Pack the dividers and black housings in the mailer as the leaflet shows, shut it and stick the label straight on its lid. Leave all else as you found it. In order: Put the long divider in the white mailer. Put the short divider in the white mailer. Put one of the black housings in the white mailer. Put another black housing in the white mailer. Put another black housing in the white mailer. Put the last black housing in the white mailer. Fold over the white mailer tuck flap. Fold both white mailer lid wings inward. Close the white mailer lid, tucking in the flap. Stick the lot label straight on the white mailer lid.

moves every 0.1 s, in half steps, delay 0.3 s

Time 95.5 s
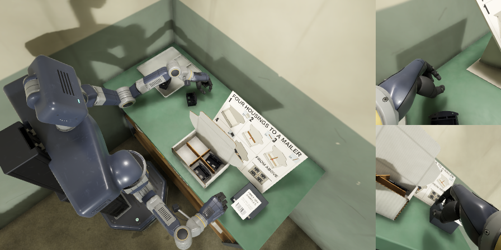C562 R540747291551573545555432548005t515532624i516562626m507543574r490540566l478539559e452757301 L531743432533592478408527473006t515469625i516438625m506457574r490459566l479460559e422734417

L489498494523554492500
L483500491523552492500
L476502489523552492500
L469504488523552489500
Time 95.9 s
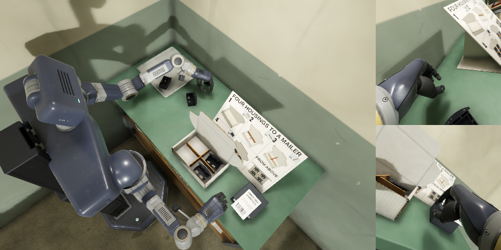C562 R540747291551573545555432548005t515532624i516562626m507543574r490540566l478539559e452757301 L531742432528593477407532517006t515469625i516438625m506457574r490459566l479460559e426726422

L464506488522552488500
L459506486520552486500
L458506485520552486500
L458508485519552485500
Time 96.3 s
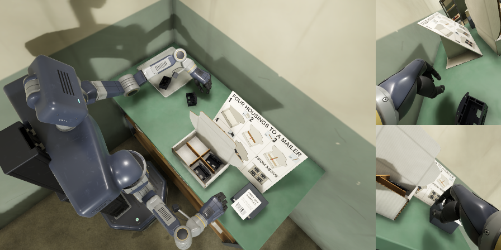C562 R540747291551573545555432548005t515532624i516562626m507543574r490540566l478539559e452757301 L526743430527595483424532557006t515469625i516438625m506457574r490459566l479460559e428723424

L458508485517554483500
L459508486515552483500
L465506489512544486500e498488510
L472504491509534489500
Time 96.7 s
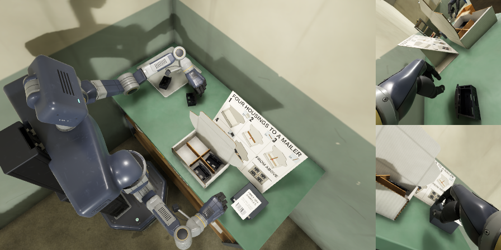C562 R540747291551573545555432548005t515532624i516562626m507543574r490540566l478539559e452757301 L517745427532594485457528586006t515469625i516438625m506457574r490459566l479460559e427722425

L482502495504520493500
hold
hold
hold
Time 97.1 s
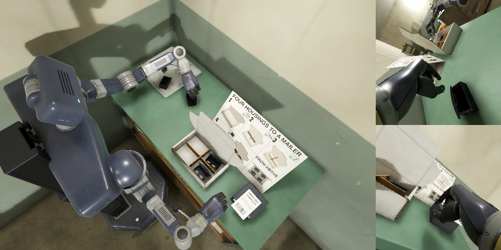C562 R540747291551573545555432548005t515532624i516562626m507543574r490540566l478539559e452757301 L511746424537591483488523596006t515469625i516438625m506457574r490459566l479460559e427721426

hold
L497514500501502499500t500503500i499497501
L496532498t500504500i499496501
L496548498501504501500
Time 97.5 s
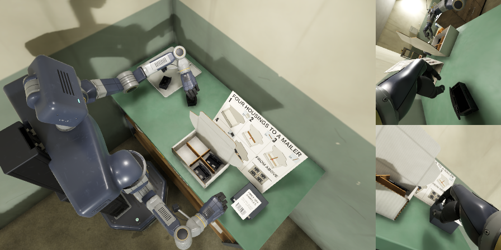C562 R540747291551573545555432548005t515532624i516562626m507543574r490540566l478539559e452757301 L511746424537591482489523597006t515469625i516438625m506457574r490459566l479460559e427720426

L496554498i500498500
L499546499
L497532500
L497520500
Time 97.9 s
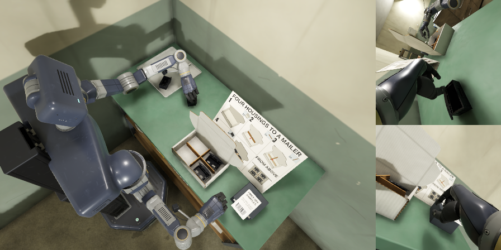C562 R540747291551573545555432548005t515532624i516562626m507543574r490540566l478539559e452757301 L510756424536591482491522597012t515473625i515434626m506457574r490459566l479460559e427722425

L497514500
L499508499
hold
hold
